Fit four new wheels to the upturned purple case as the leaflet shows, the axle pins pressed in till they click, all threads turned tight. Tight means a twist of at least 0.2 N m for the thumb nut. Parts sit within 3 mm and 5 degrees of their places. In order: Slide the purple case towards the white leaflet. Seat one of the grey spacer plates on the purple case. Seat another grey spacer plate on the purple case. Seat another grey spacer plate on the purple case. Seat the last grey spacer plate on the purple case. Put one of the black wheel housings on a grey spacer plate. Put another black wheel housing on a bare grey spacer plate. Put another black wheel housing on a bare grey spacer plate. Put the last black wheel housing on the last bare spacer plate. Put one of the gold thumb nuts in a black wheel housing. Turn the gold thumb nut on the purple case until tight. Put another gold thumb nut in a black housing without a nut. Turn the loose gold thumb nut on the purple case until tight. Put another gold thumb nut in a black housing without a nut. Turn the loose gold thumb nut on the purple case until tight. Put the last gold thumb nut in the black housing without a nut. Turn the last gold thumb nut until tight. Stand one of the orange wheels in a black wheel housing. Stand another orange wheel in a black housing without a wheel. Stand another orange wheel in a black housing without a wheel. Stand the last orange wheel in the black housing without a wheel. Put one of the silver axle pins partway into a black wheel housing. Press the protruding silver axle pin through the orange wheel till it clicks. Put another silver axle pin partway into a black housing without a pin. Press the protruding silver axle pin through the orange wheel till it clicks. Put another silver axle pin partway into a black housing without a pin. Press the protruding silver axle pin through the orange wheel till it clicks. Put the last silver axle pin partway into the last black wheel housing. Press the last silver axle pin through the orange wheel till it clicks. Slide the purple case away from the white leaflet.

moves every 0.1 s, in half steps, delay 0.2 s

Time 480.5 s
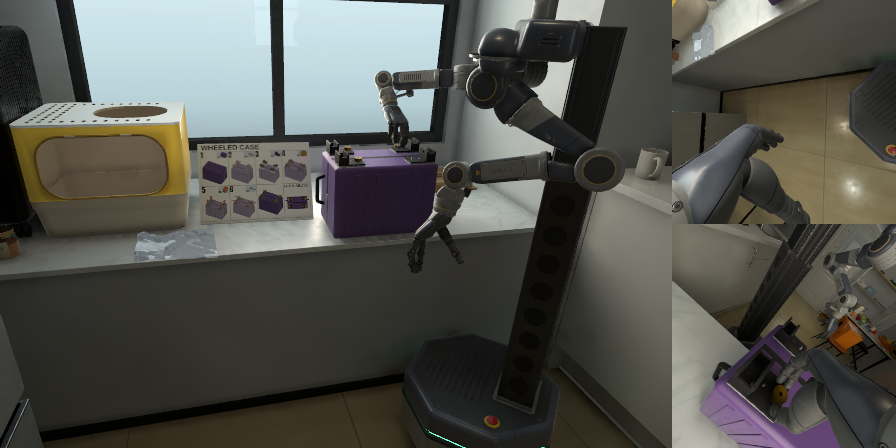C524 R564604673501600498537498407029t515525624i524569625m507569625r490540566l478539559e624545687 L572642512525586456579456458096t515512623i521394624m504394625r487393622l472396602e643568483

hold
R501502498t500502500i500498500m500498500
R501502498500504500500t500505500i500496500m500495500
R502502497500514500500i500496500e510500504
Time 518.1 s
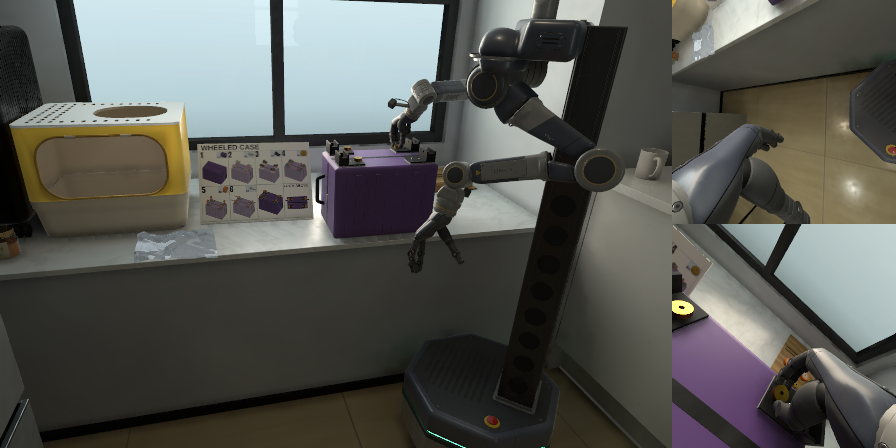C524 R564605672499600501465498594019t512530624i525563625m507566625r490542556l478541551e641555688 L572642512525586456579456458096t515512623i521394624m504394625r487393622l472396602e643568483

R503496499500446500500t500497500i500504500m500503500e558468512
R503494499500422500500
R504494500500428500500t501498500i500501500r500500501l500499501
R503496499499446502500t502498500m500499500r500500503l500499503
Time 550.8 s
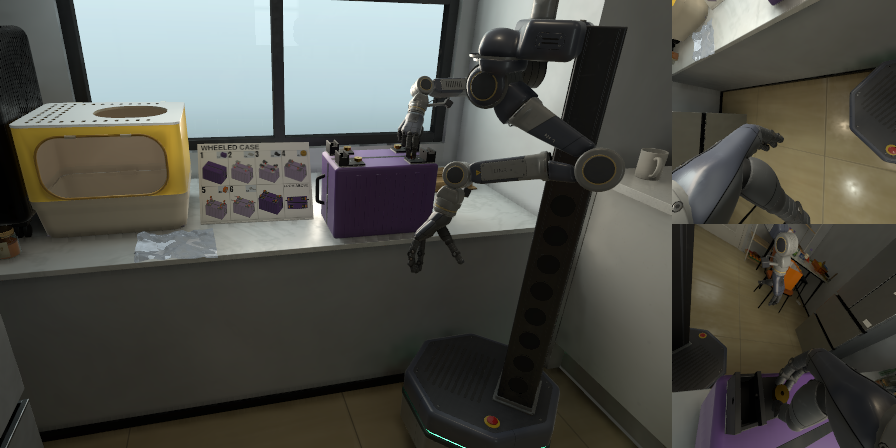C524 R572605639500600500445500417019t514531624i524564624m506565625r490541559l479540553e656552689 L572642512525586455579456458096t515512623i521394624m504394625r487393622l472396602e643568483

R504500498500572500500r500501498l500501498
R504500498500570500500
R502500497501570498500
R502500497501572498500t504520493m499488495r499501499
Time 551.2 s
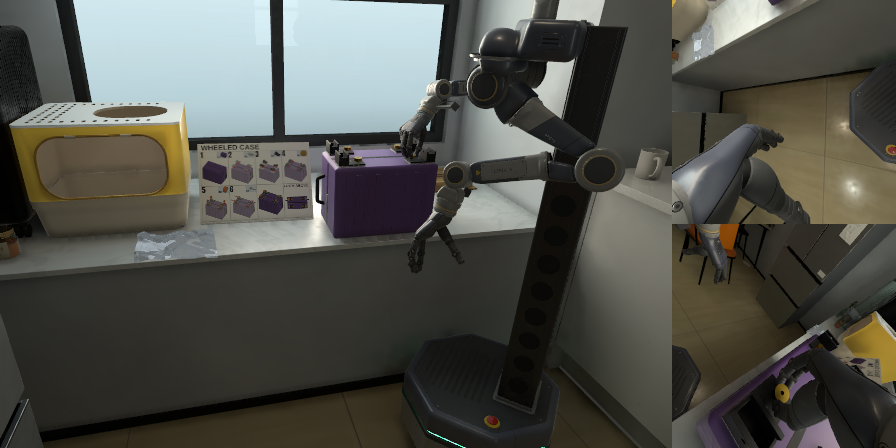C524 R572605639500600500413500451019t514531624i524564624m506565625r490542557l478542551e664552687 L572642512525586456579456458096t515512623i521394624m504394625r487393622l472396602e643568483

R502500497500572500500
R501500498500572500500
R501500498501572498500
R501500498501572498500
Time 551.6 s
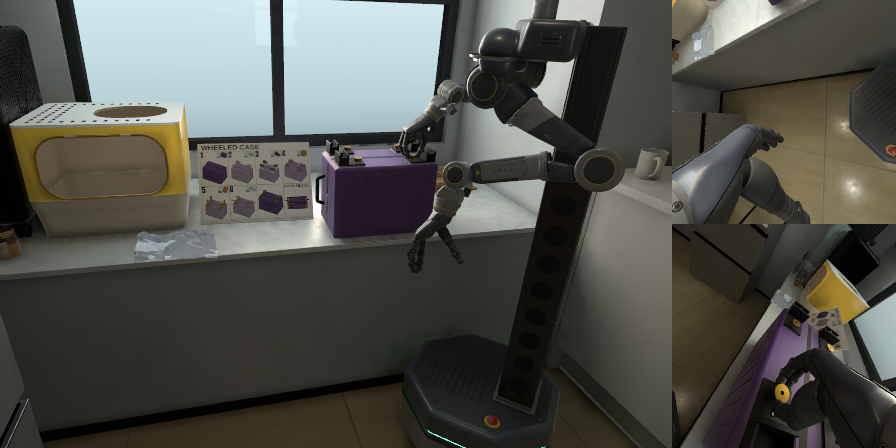C524 R572605638500600500400500502018t515531624i524564624m506565625r490542555l478542550e661565683 L572642512525586455579456458096t515512623i521394624m504394625r487393622l472396602e643568483

R501500498501570498500e427552474
R501500498501556498500
R501500498501538498500
R503500499501520498500
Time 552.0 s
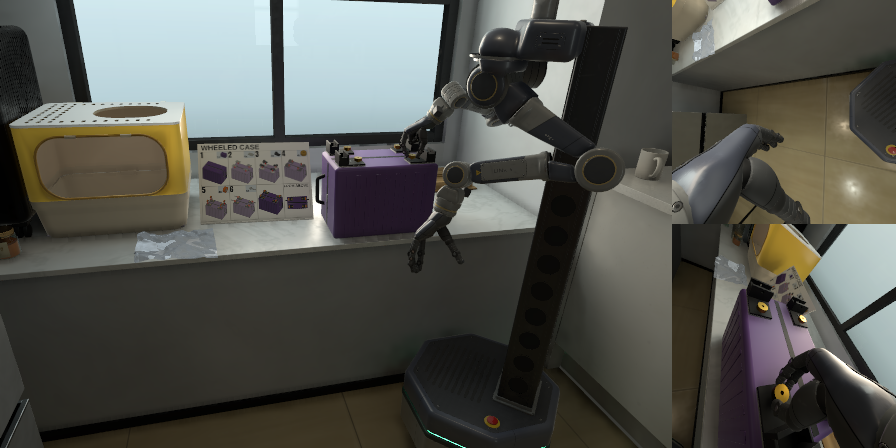C524 R572605638500600500414500551019t515531624i524564624m506565625r490543555l478542550e648576677 L572642512525586455579456458096t515512623i521394624m504394625r487393622l472396602e643568483

hold
hold
R501500498501498498500t502515496i499493499m500491497
R501498498501496498500t500505499i500498500m500497499
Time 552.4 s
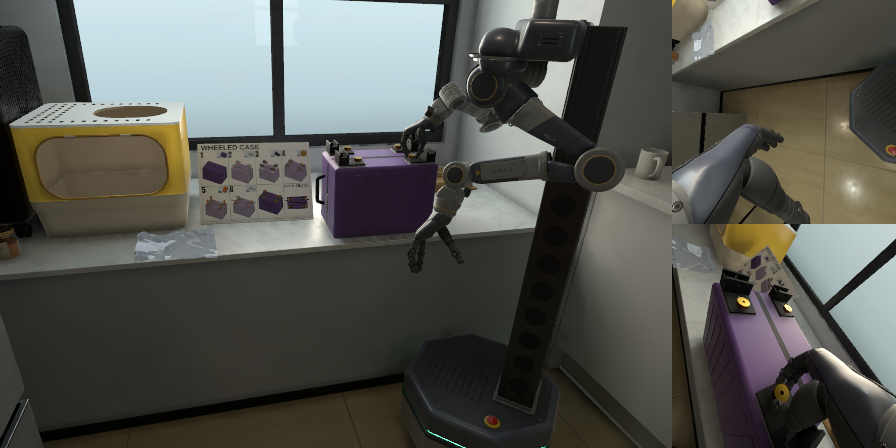C524 R572605638500600500421500562019t516531624i524564624m506564625r490543555l478542550e645578675 L572642512525586456579456458096t515512623i521394624m504394625r487393622l472396602e643568483

R503496499500490500500t500499500i500501500m500501500
R503496499500480500500t500498500i500502500m500502500
R501494498500456500500t500498500i500502500m500502500
R499492497500430500500e565444535
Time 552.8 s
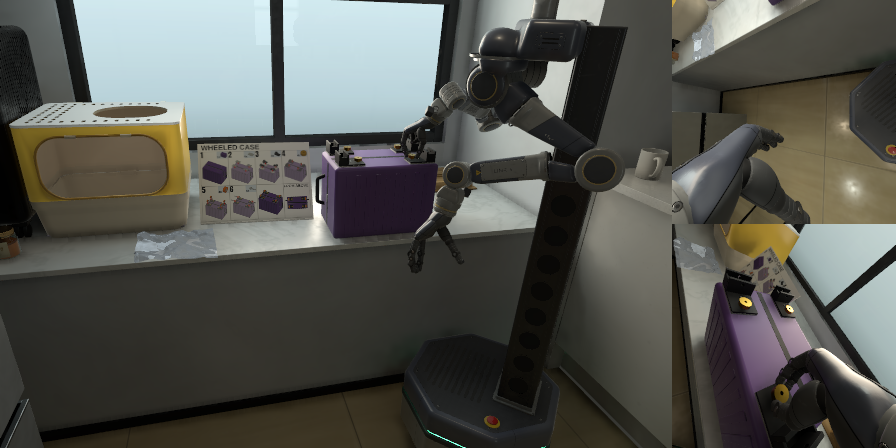C524 R572604638501600500418501557022t516529624i524566625m506566625r490543555l478542550e648577677 L572642512525586456579456458096t515512623i521394624m504394625r487393622l472396602e643568483

R501492498500416500500e573426538
R502494501500410500500t500500499i500499499
R502496501499412502500t500499500m500501500r500499502l500499501
R502498501497416501500t500498500i500501500r500497503
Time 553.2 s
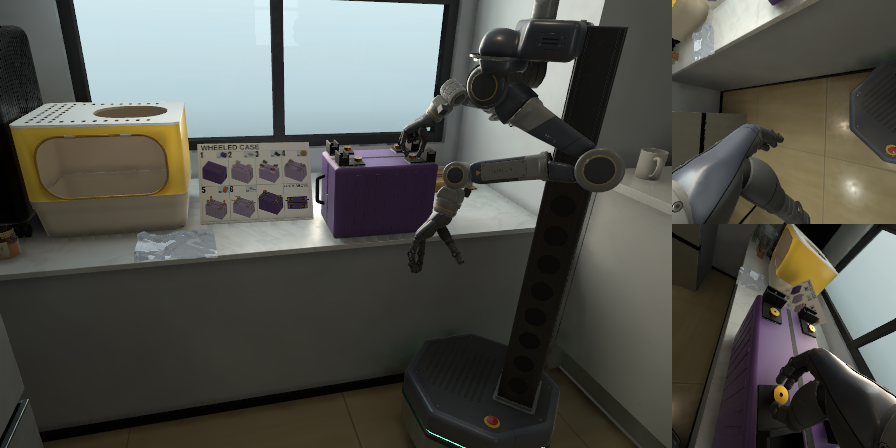C524 R572603638501600501400501508025t516528624i524567625m506567625r490543555l478542550e660562684 L572642512525586456579456458096t515512623i521394624m504394625r487393622l472396602e643568483

R499498502497418501500r500499506l501498505
R499500502499420502500t499498500i500502501m501501500r500499504l501499503e485470512
R502502501499416502500l501499506
R503504499497410501500r500501504
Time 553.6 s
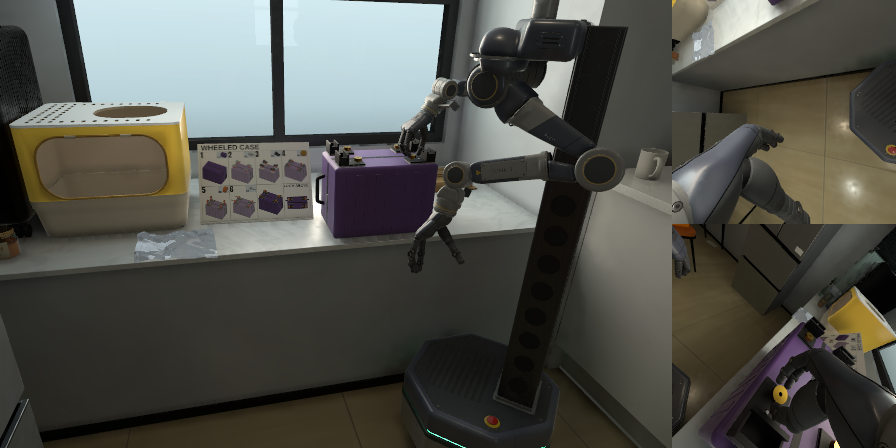C524 R572603639501600501415501448027t516526624i524568625m506568625r490540560l478540554e661550689 L572642512525586456579456458096t515512623i521394624m504394625r487393622l472396602e643568483

R502504501500408500500r500501504l500499504
R500502500500406500500l500500502
R499500497500406500500r500500502e410494501
R499500497500406500500r500499501
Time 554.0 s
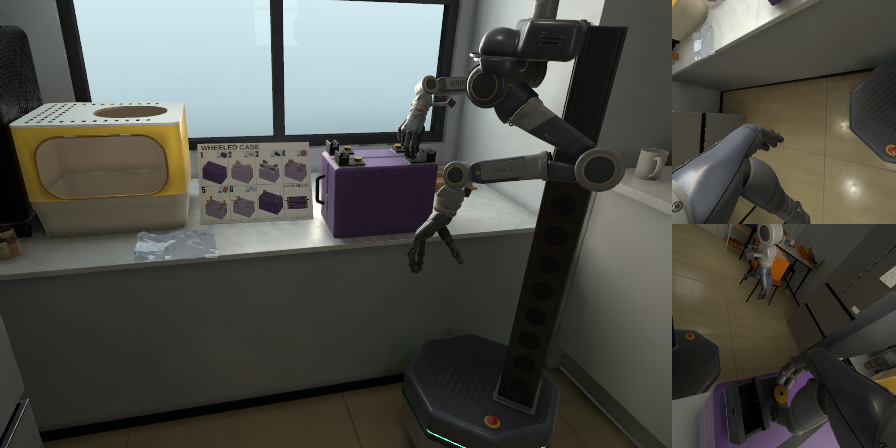C524 R573604639500600501466501406029t515525624i524569625m507569625r490541565l478539559e648552689 L572642512525586455579456458096t515512623i521394624m504394625r487393622l472396602e643568483

R500500500500408500500e406482492
R500498500500412500500
R501498498500428500500
R501500498502450501500
